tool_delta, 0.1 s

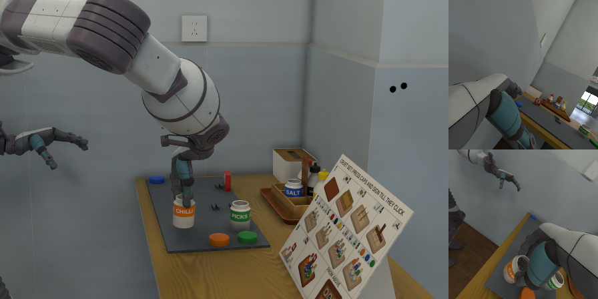R -91 536 1592, -2 100 5, -29 -5 96, 38, tips 21 26 153, 34 82 154, 9 86 154. L -478 536 1981, 85 38 -37, -49 29 -82, 119, tips 21 14 152, 30 -130 154, 6 -130 154. Base. Camera 672, 1 25 97, 100 -2 0

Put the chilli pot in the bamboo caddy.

R468524463500500504484t501511499i499494499m500496499 L500500500i500500500m500500500 B500500500
